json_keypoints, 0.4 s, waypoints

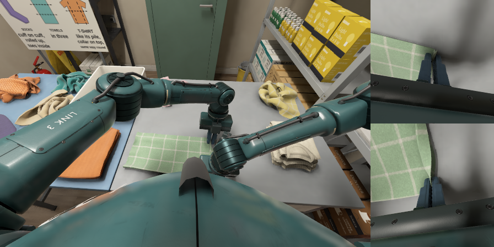R 305 -76 835, 17 6 -98, -2 -100 -6, 3. L 437 -82 836, -21 5 -98, -4 -100 -5, 7. Base. Head 3 51. Camera 104 5 1351, 63 3 -78, 5 -100 0
{"right": {"points": [283.9, -82.8, 953.0, 305.0, -64.1, 835.8, 304.5, -87.2, 834.3]}, "left": {"points": [462.5, -88.2, 952.8, 436.9, -95.0, 835.0, 438.0, -68.3, 836.2]}, "base": [0.0, 0.0, 0.000], "head": [0.052, 0.892]}

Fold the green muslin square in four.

{"right": {"points": [284.2, -91.7, 955.3, 304.6, -74.9, 837.8, 304.1, -95.8, 836.6]}, "left": {"points": [461.9, -96.0, 953.9, 436.0, -103.7, 836.2, 437.2, -76.1, 837.4]}, "base": [0.0, -0.2, 0.000]}
